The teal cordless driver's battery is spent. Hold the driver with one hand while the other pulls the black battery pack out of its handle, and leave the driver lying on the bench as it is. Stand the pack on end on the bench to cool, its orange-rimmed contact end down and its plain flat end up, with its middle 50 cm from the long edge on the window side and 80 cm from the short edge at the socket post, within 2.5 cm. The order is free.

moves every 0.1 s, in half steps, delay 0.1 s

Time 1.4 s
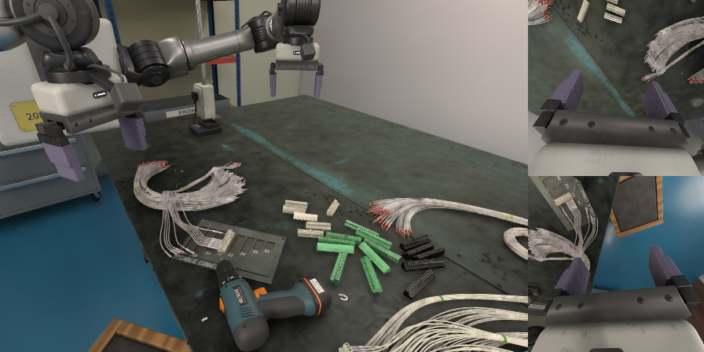C531 R444547340503600498457500410094e365512318 L520542421502600497400502509094e502513500

hold
B500504495
B500512481
B500524463
B499535447
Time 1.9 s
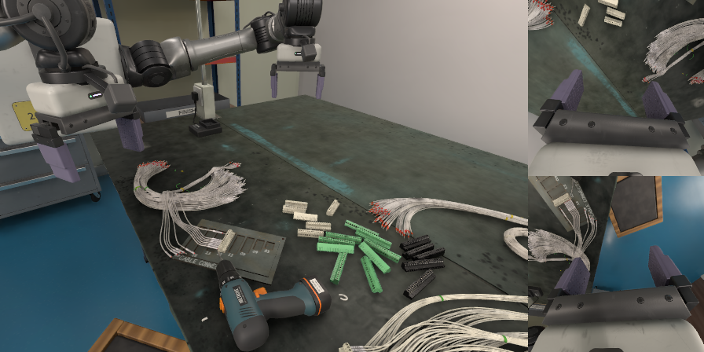C531 R442547339503600498454500411094e364512319 L521542417502600497401502512094e504513499

B497543437
B496545434
B495542437
B493534447
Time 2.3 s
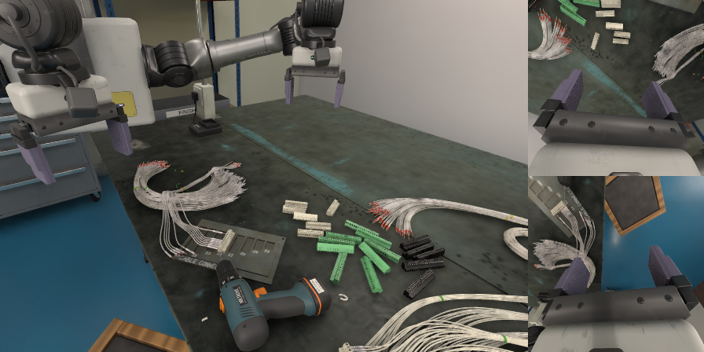C531 R437547337503600498439500421094e356512330 L528542401502600497405502530094e525513484

B494523463
B497511482
hold
hold
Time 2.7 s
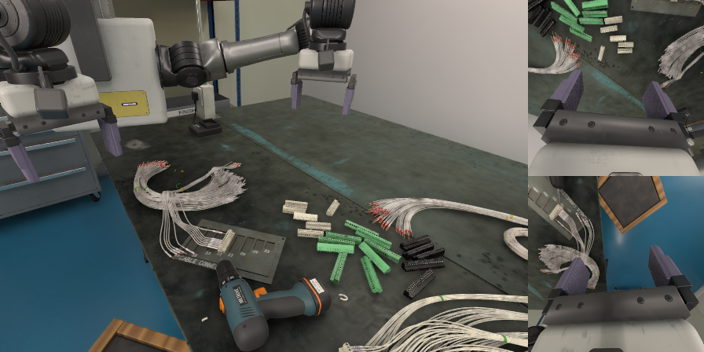C531 R434547338503600498432500427094e351512340 L530542392501600497408502539094e537513473

hold
hold
hold
hold
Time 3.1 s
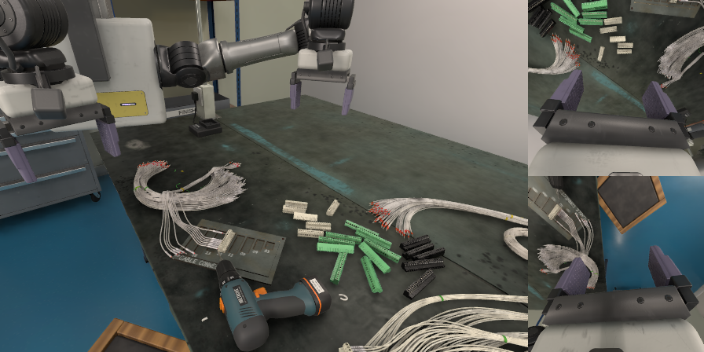C531 R433547337503600498432500426094e351512339 L530542392501600497408502538094e536513473

hold
R519510498495504497482 L499512477500508500488
R542524496489508495500 L500526451500516500500
R565536493485512492500 L500540424500522498500
R578542492482514489500 L502548410500526500500
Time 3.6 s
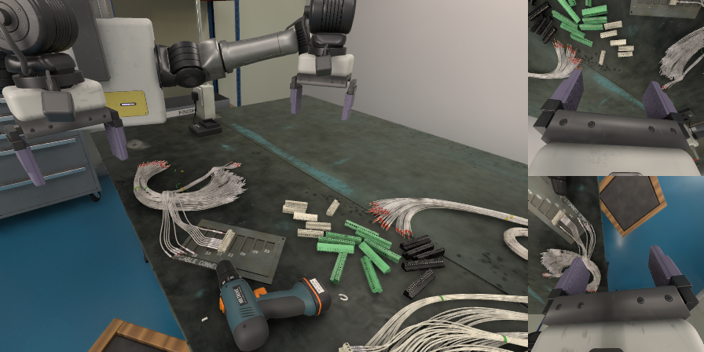C531 R437549337504600494430499428094e354512340 L530545388501600497410502543090e536512469

R586552492479516487500 L500558401498532501500
R590558493477518486500e571520522 L497564396494534509500e487492410
R590562493477518484500e574524524 L492566397484534525500
R589562491477518484500e569530527 L492568397475534541500
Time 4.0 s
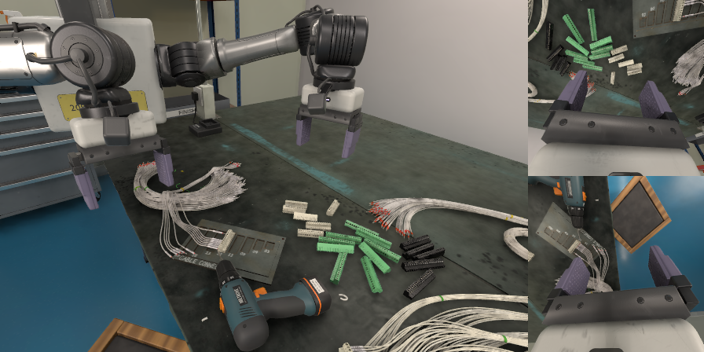C531 R454559335510597480422495437094e368517343 L530556368498600496421501561082e534509452

R584568492478516482500e565536528 L491574401469534550500
R578572492478516482500 L490576405465532551500
R570574492480516483500 L489580411461530550500
R564576493481516483500 L491582420459528548500
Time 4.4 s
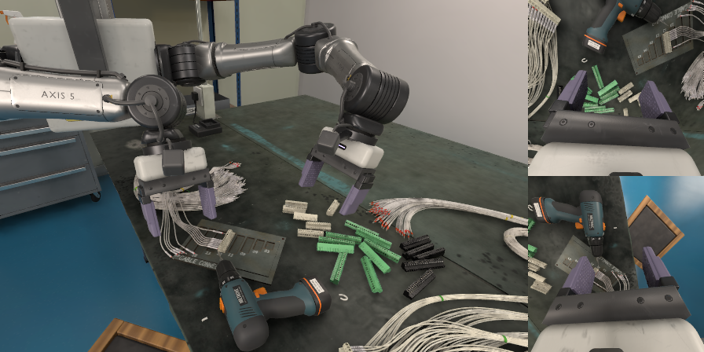C531 R472573334518591463415495448076e382524349 L528571348464592481439492579082e532519436

R550572496485512484500 L493580435461524542500
R536566496489510487500 L493574451467518535500
R523556497 L496564468478510523500
R516546500497502497500 L497552479488504514500
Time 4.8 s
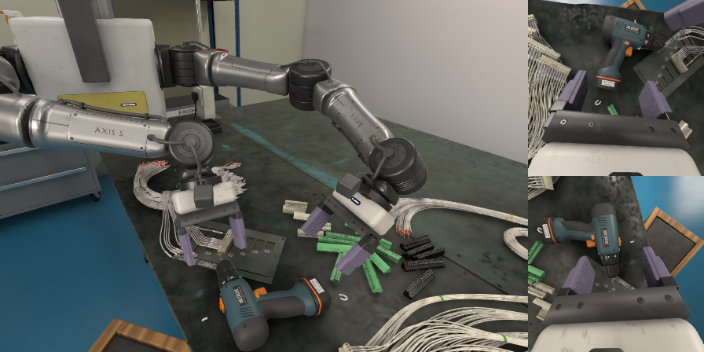C531 R482588333523585452410499456076e391534355 L526587334435570469456498590082e528538423

R508526500 L500530490497500505500
R504510499
hold
R500500500
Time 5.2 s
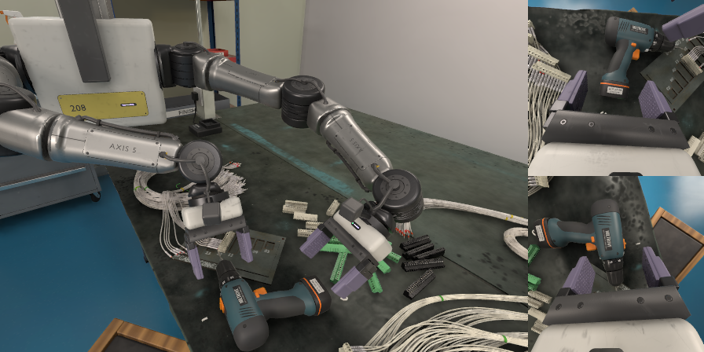C531 R484594333523584451410500457076e394538357 L526594331431564467457500590082e524545418

R501502502 L500502500
R509512504 L500516502
R517526508500502500500 L499532504500502500500
R517542508 L499546506
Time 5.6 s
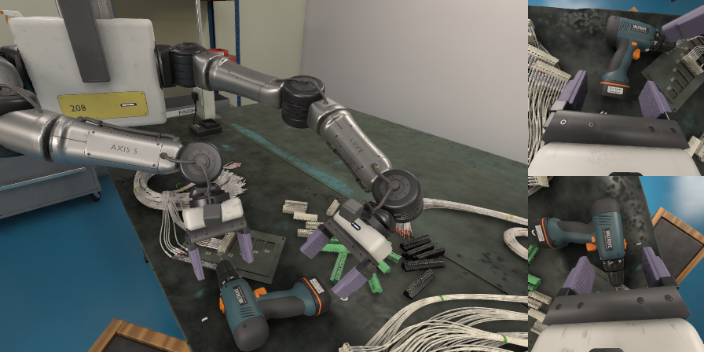C531 R485595333523584451410500457076e395539358 L526595331431564467457500590082e524545418

R511552507500502500500 L497552505500504500500
R504554501500502500500 L497550503
R502546500500502500460e511524515 L498542500500500500460
R500536500500500500460e506516510 L500534500500500500460
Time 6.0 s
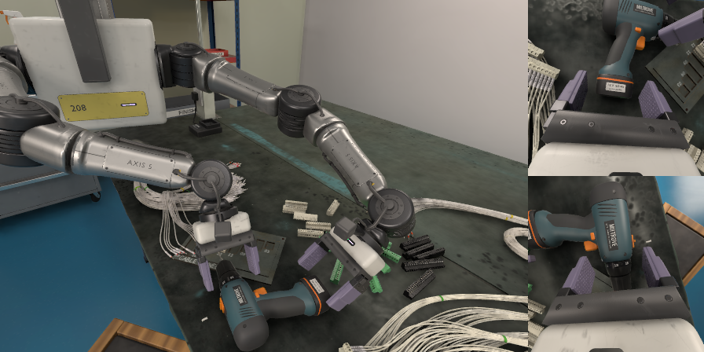C531 R488605334522584450409500459076e398546362 L525605332430564469459500591082e522551416

R500528500500500500460 L500526500500500500460
R500516500 L500516500
R500506500500500500460 L500506500500500500460
R502500500500500500460 L500500500500500500460
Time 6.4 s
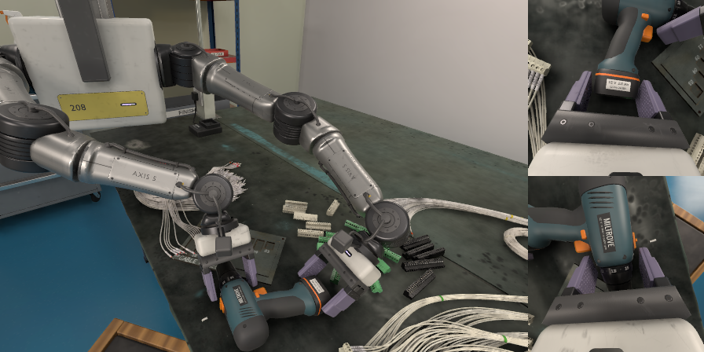C531 R488611334522584450409500459062e399549364 L525610332430564468459500591065e519554414

R500500500500500500460 L500500500500500500490
R500500500500500500490 L500500500500500500490
R500500500500500500490 L500500500500500500490
R500500500500500500490
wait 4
L504500501
L507500504
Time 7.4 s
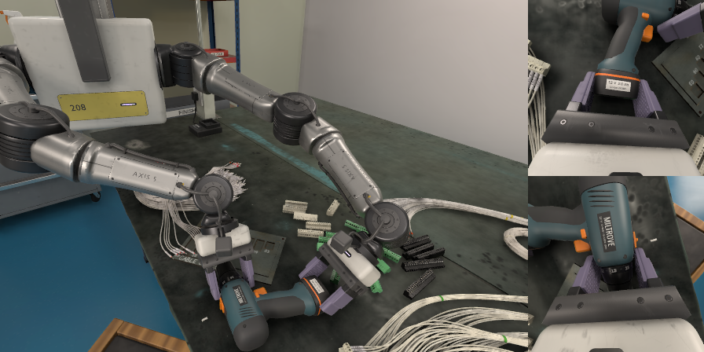C531 R488611334522584450409500459055e399549364 L525610332430564468459500591060e519554414

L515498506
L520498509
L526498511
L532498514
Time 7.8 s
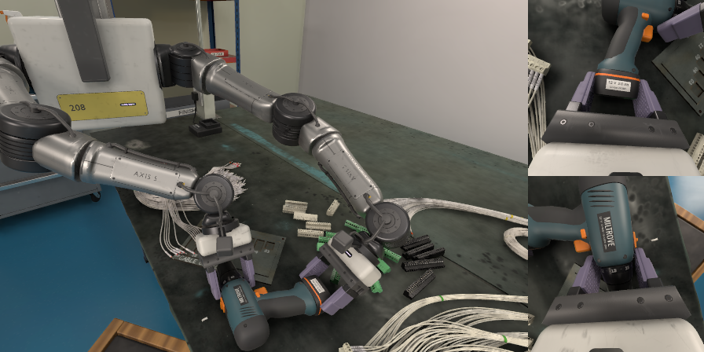C531 R488611334522584450409500459055e400549365 L526610332430564469459500591060e519555414

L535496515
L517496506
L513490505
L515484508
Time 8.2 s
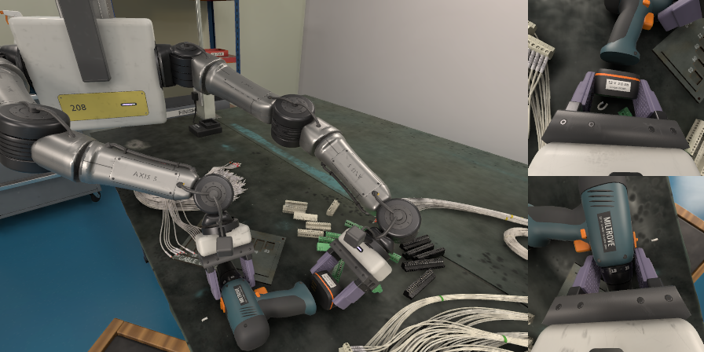C531 R488611334522584451409500459055e400549364 L532610335430564468459500591061e518555412

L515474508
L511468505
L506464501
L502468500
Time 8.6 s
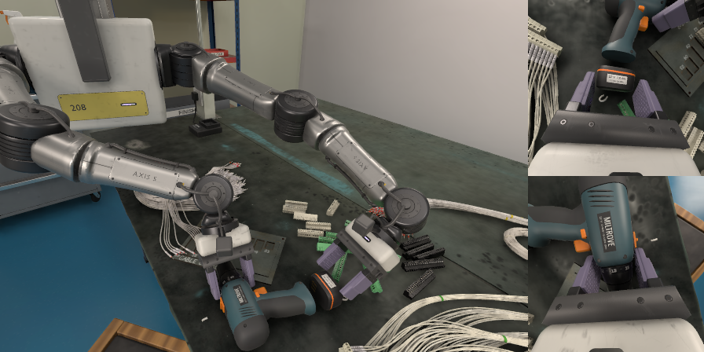C531 R488611334522584451409500459055e399549364 L534604336430564468459500591061e520553414

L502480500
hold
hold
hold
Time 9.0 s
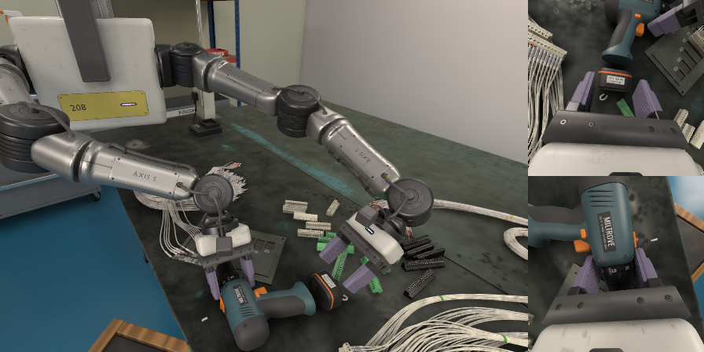C531 R488611334522584451409500459055e399549364 L534601336430564468459500591058e522550416

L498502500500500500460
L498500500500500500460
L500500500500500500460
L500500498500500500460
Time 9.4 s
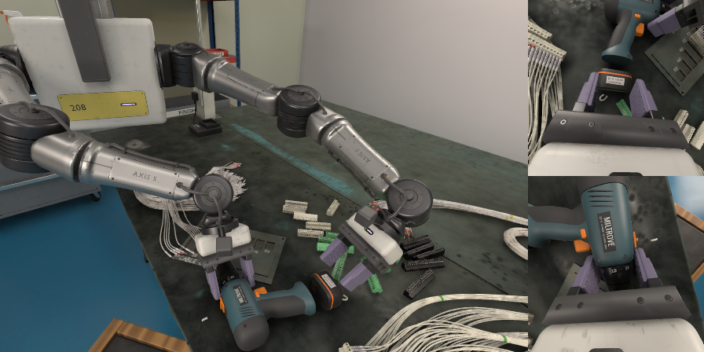C531 R488611334522584451409500459055e399549364 L534601336430564468459500591050e522550416

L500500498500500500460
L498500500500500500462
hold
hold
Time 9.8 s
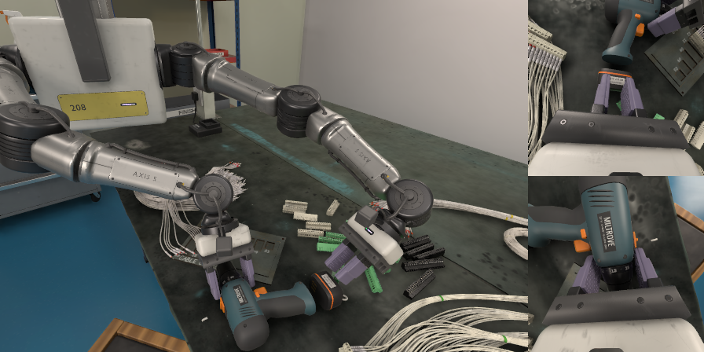C531 R488611334522584451409500459055e399549364 L534601336430564469459500591016e522550416

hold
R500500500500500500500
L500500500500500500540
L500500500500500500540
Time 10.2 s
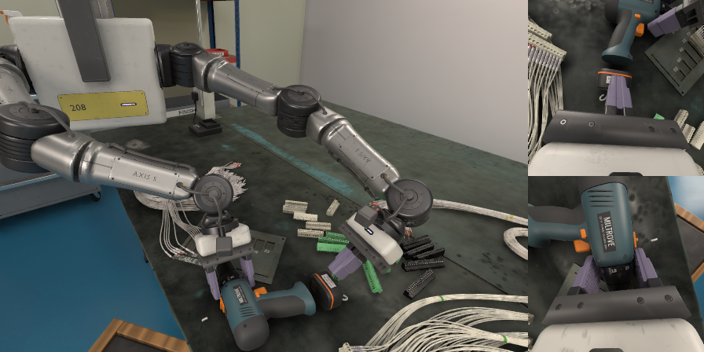C531 R488611334522584451409500459055e399549364 L534601336430564469459500591000e522550416

L500500500500500500540
L500500500500500500540
L498500500500500500540
L498500500500500500540
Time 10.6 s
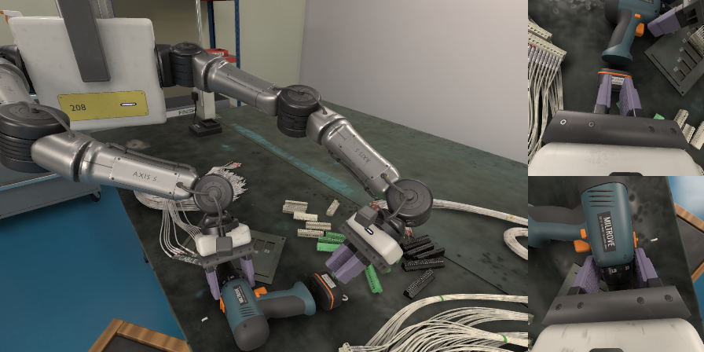C531 R488611334522584450409500459055e400549364 L534601336430564469459500591021e522550416

L500500500500500500540
L500500500500500500540
L500500500500500500535
hold
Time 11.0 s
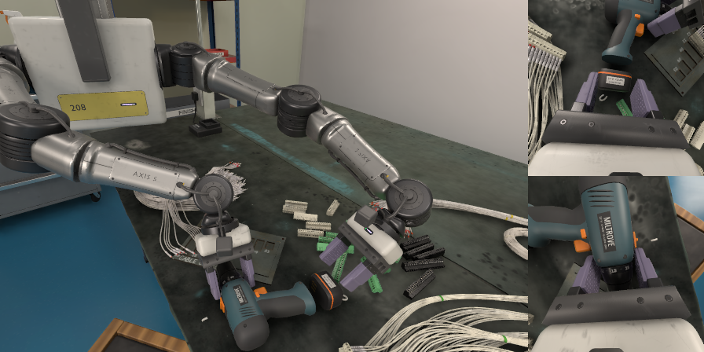C531 R488611334522584450409500459055e400549364 L534601336430564469459500591057e522550416

hold
hold
hold
hold
L500488498500504500500
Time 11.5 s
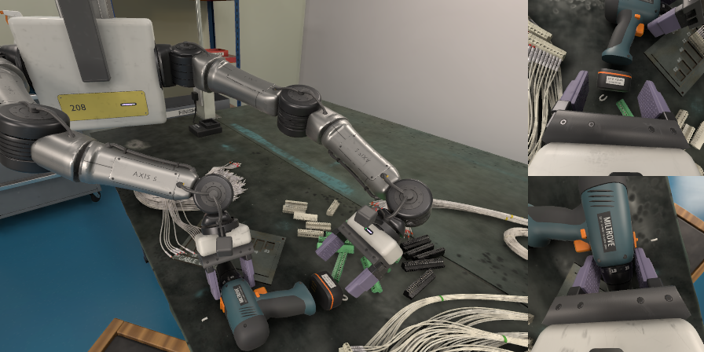C531 R488611334522584450409500459055e400549364 L534601336430564469459500591078e522550416

L501464496500512500500
L502466492500516500500
L498494491500516500500
L493514494500510500500
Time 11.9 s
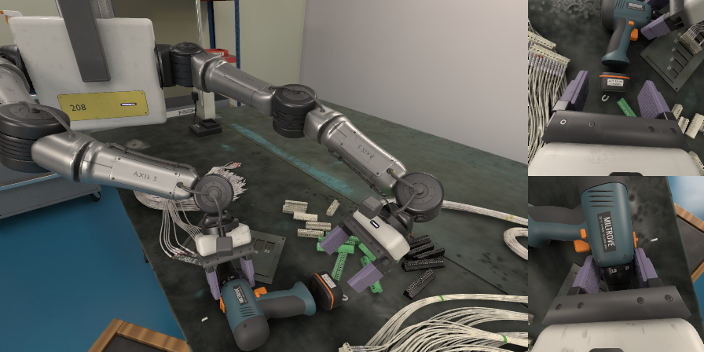C531 R488611334522584450409499459055e400549364 L535596335428564474466500594078e519549411

hold
hold
hold
hold
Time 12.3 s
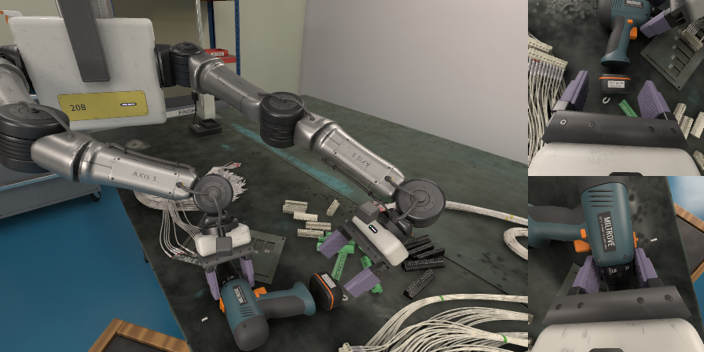C531 R488611334522584450409499459055e399549364 L534597335427564476469500595078e511551403

hold
L498514500500494500500
L492526500500488500500
L491532504500484500500
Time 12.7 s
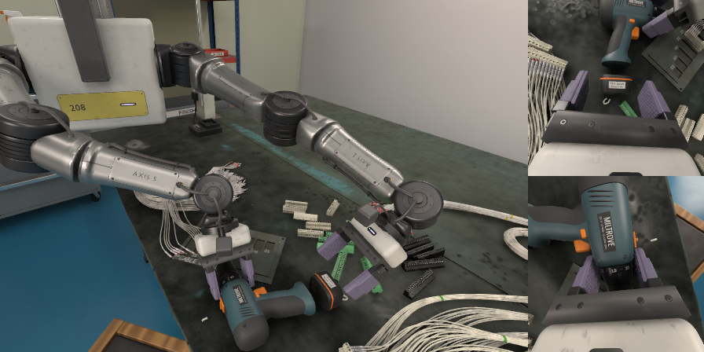C531 R488611334522584451409500459055e400549364 L533599334428564474466500594078e513551405

L489536501500486500500
L492540500500490500500
L494538501
L498528501
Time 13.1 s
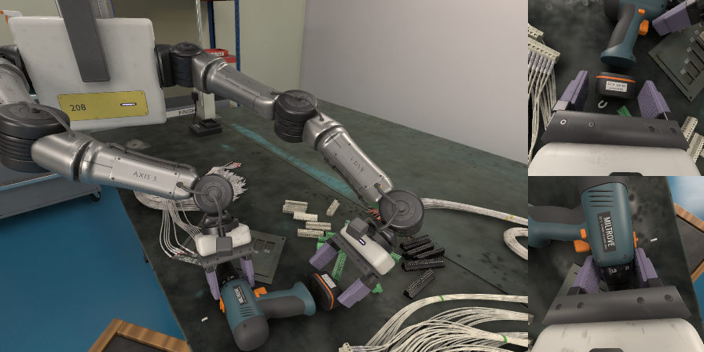C531 R488611334522584450409500459055e400549364 L531607335430564469459500591078e520553414

hold
hold
L500500500500500500460
L500500500500500500460
L500500500500500500460
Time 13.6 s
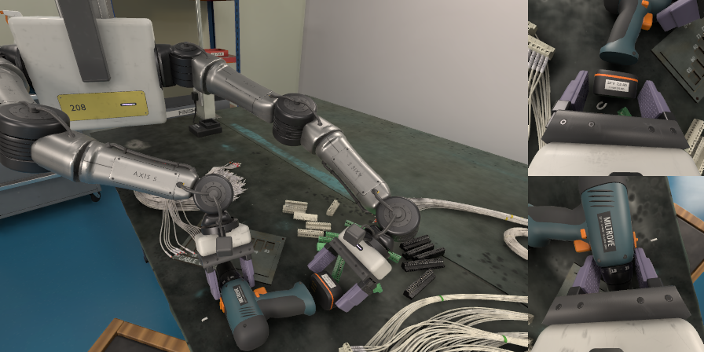C531 R488611334522584450409499459055e400549364 L531609335430564468459500591078e519555414

hold
L500500500500500500460
L500500500500500500460
L500500500500500500490
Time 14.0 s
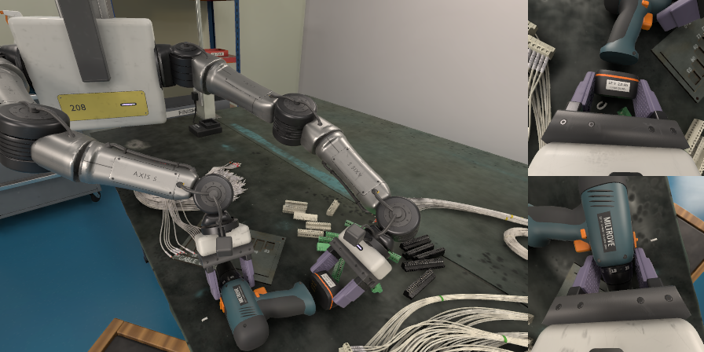C531 R488611334522584450409499459055e400549364 L531609335430564468458500591060e519555414

L502494500500500500490
L502486500500500500490
L504474501
L506466501
L507460504
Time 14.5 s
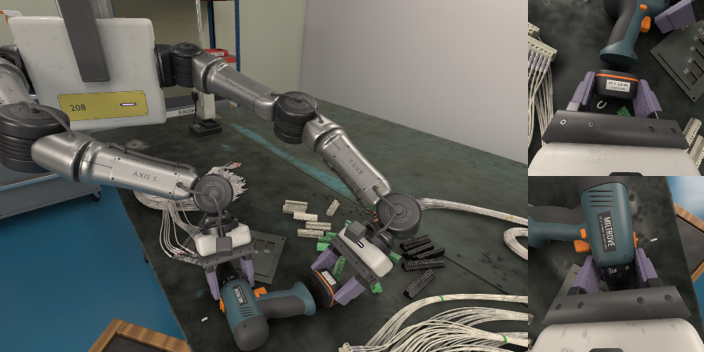C531 R488611334522584450409500459055e400549364 L531607335430564468458500591060e521553415

L505462503
L504474501
hold
hold
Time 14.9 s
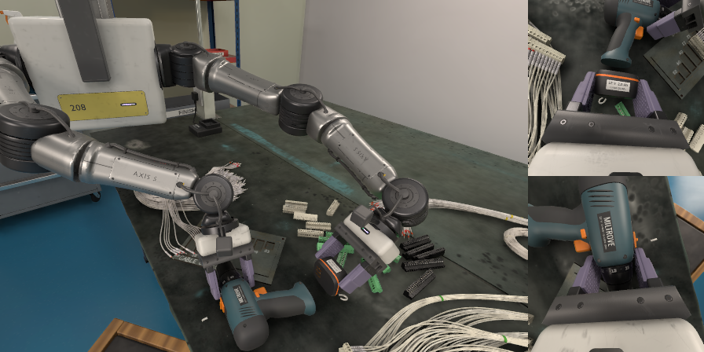C531 R488611334522584450409499459055e400549364 L533600336431565468458500591060e523549418

L500500500
R500500500500500500521 L501498502
L501486515504500493500
L500468533509500482500
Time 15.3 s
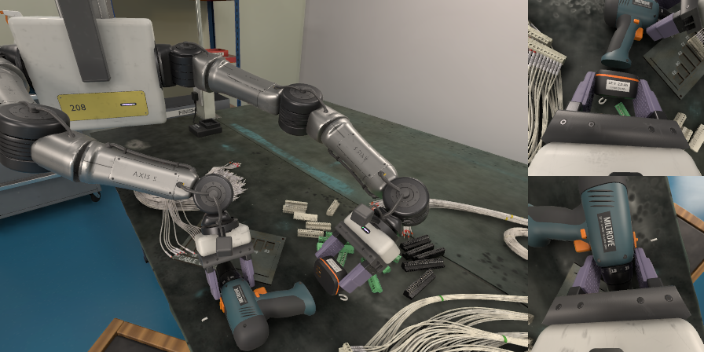C531 R488611334522584450409500459055e400549364 L532600336430564468459500591060e523549418

L501460562513500470500
L501462587515500465500e554426608
L499468605518502459500
R500500500 L497474614521502458500
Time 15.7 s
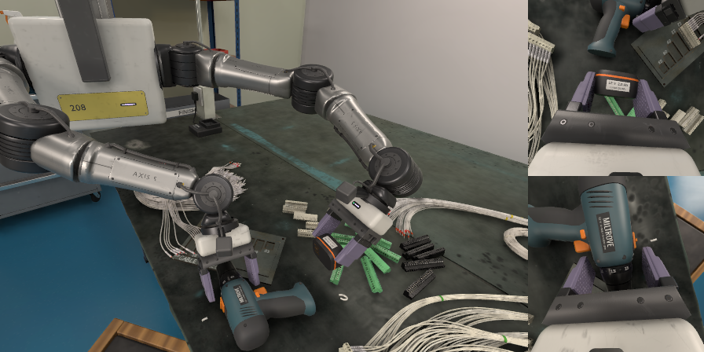C531 R488611334522584450409500459076e399549364 L532593347444579474458500591060e533538434

L496480618521500456500
L499488621522500454500
R500488500 L499494621522500454500
R498472501 L499496621521500456500e504494592
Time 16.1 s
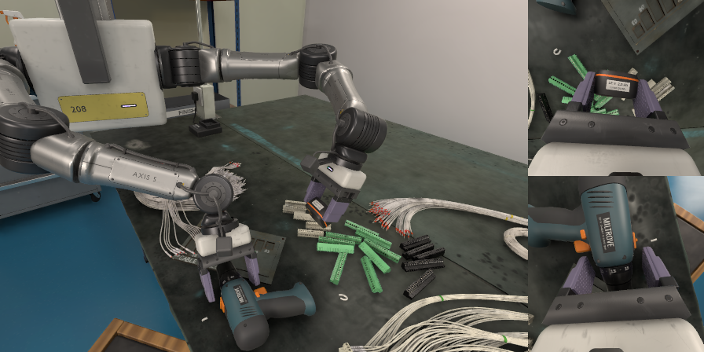C531 R488611334522584451409500459076e399549364 L532589371472595487459501591060e538529457

R493450502 L499500621522500454500
R488434505 L499502621522502454500
R479426511 L499508621524500454500
R466424521 L499510621524500454500
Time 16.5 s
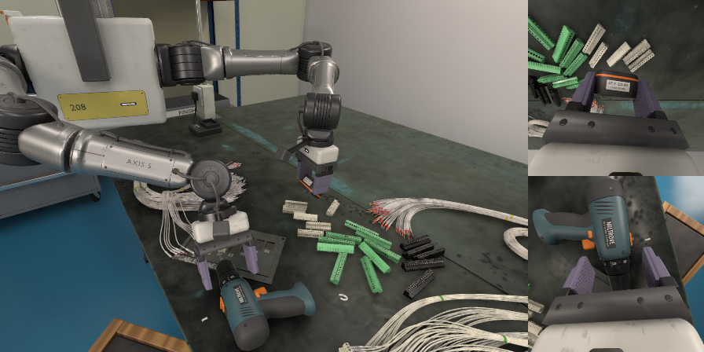C531 R487602335522584450409500459076e397543361 L531589396504600501459501591060e538530476

R457434524 L501516622524500454500
R452448527e457452467 L500520619522500454500
R454464528 L500528617522498454500
R459476525 L499534611522498454500
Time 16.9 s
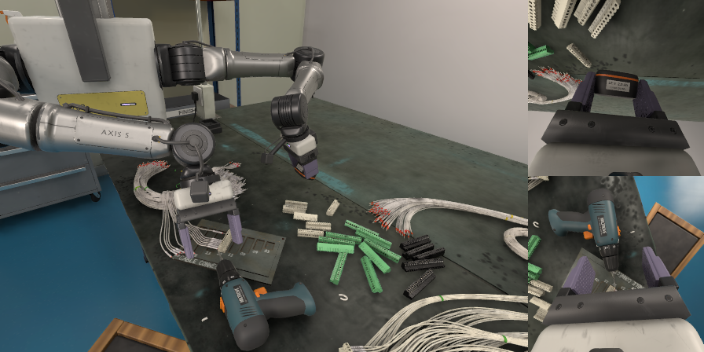C531 R479588340522584450409500459076e389532353 L530592420535592515460501592060e535535491

R473488516 L499542595520500462500
R490494506 L500550574515500471500
L502552550511500482500
R502500499 L502548527
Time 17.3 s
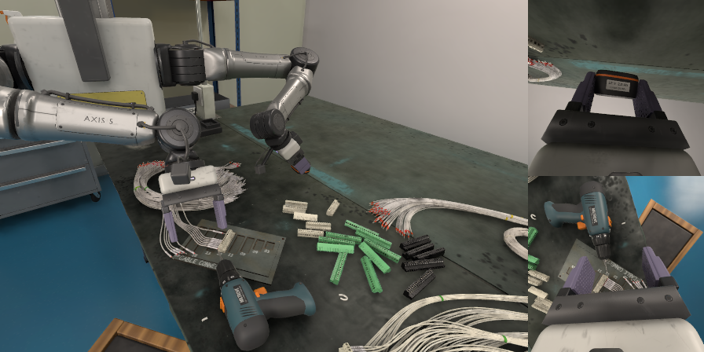C531 R472585343522584450409500459076e384529350 L530601440558577525460500591060e533537499

L500538510
L499528504
L500522500
L500518500
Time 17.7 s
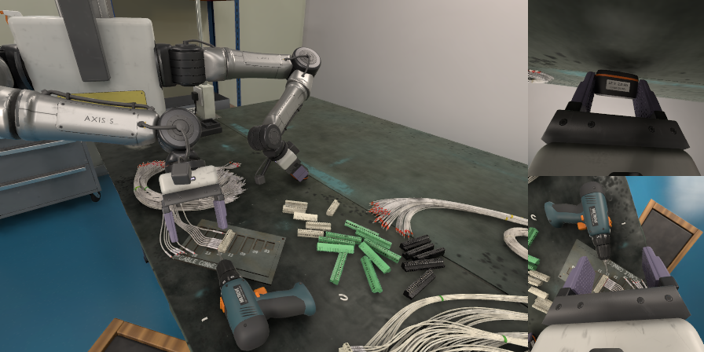C531 R473584343522584450409500459076e384529350 L530609444561575527460500591060e533538497

L500512500
L500506500
hold
hold
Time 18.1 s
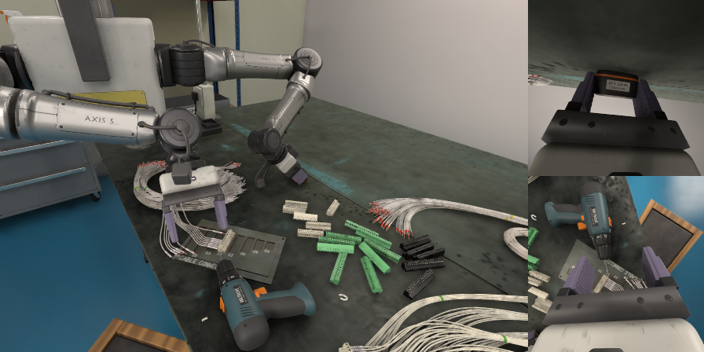C531 R473584343522584450409500459076e384529350 L530612444561575527460499591060e534538495

L500504500500500500520
hold
hold
hold
hold
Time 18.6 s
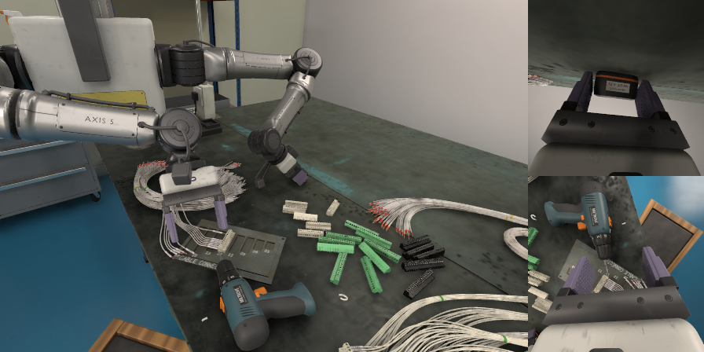C531 R473585343522584451409500459076e384529350 L530612444561575527460499591071e534538495

hold
hold
L500484500
L500464500
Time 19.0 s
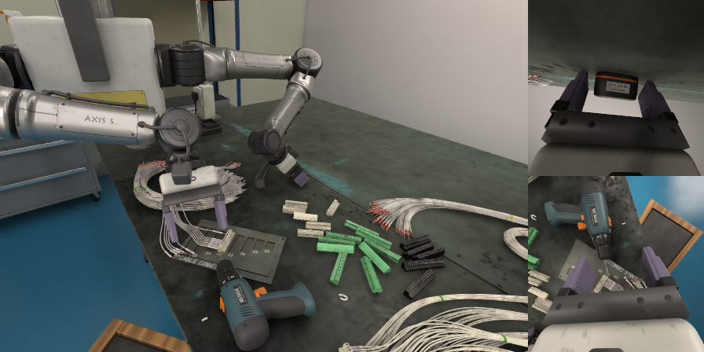C531 R473585343522584451409500459076e384529350 L530612444561575527460499591080e534538495

L505438495
L513422489
L527424476
L540442462
